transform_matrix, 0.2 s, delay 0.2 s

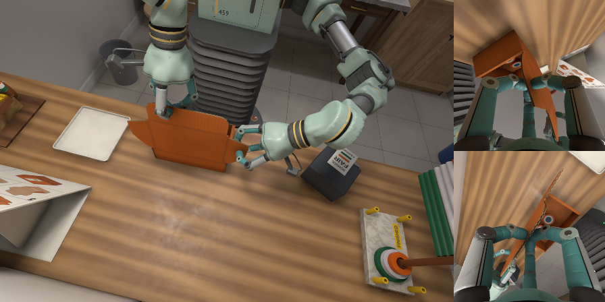R 599 -53 235, 23 0 -97, -97 -1 -23, 1, tips 0 -11 132, 6 4 132, -5 4 132. L 599 113 139, 5 -72 -69, 100 7 0, 1, tips 0 10 132, 6 -5 132, -6 -5 132. Base. Camera 889 95 633, -50 -1 -87, -21 97 11
right matrix: 0.012 -0.973 0.231 0.599 -1.000 -0.013 -0.002 -0.053 0.005 -0.231 -0.973 0.235; gripper: 0.001; thumb: 0.000 -0.011 0.132; index: 0.006 0.004 0.132; middle: -0.005 0.004 0.132
left matrix: -0.047 0.998 0.048 0.599 0.693 0.067 -0.718 0.113 -0.719 0.000 -0.695 0.139; gripper: 0.001; thumb: 0.000 0.010 0.132; index: 0.006 -0.005 0.132; middle: -0.006 -0.005 0.132
base: 0.000 0.000 0.000

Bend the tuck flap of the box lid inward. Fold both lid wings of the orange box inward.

right matrix: -0.046 -0.788 0.614 0.577 -0.996 -0.010 -0.088 -0.055 0.075 -0.615 -0.785 0.226; gripper: 0.000; thumb: 0.000 -0.003 0.127; index: -0.003 -0.002 0.123; middle: 0.005 -0.003 0.123
left matrix: -0.047 0.998 0.050 0.598 0.694 0.069 -0.717 0.112 -0.719 0.001 -0.695 0.140; gripper: 0.000; thumb: 0.000 0.002 0.127; index: -0.004 0.002 0.124; middle: 0.003 0.002 0.125
